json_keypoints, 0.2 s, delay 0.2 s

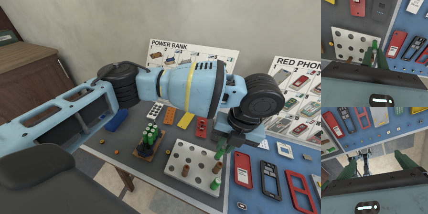R 371 -313 228, 0 0 -100, 0 -100 0, 110. L 486 -37 91, 0 1 -100, 7 -100 -1, 17. Base. Head 28 43. Camera 204 39 464, 64 34 -68, 47 -88 0
{"right": {"points": [371.4, -313.0, 348.5, 371.4, -247.8, 228.5, 371.1, -377.8, 228.4]}, "left": {"points": [485.6, -37.9, 210.6, 487.4, -55.3, 90.4, 484.7, -18.5, 90.7]}, "base": [0.0, 0.0, 0.000], "head": [0.490, 0.752]}

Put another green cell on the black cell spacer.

{"right": {"points": [371.3, -313.0, 348.5, 371.3, -247.8, 228.6, 371.0, -377.8, 228.4]}, "left": {"points": [472.6, 2.4, 269.0, 474.1, -11.0, 148.9, 472.1, 17.8, 149.1]}, "base": [0.0, -0.2, 0.000]}
